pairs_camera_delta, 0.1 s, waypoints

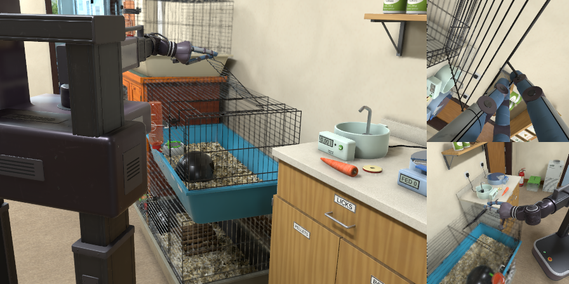R -15 -341 1787, 92 14 36, 23 -95 -21, 23, tips 0 9 147, 14 20 156, -15 19 156. Camera 1367, 1 -96 -29

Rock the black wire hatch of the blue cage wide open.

position x=-5 y=-2 z=-3 rotation rx=+0.2 ry=+0.0 rz=-0.4 grip=+1 thumb thumb_x=+0 thumb_y=+14 thumb_z=-9 index index_x=-5 index_y=-8 index_z=-5 middle middle_x=+3 middle_y=-8 middle_z=-4
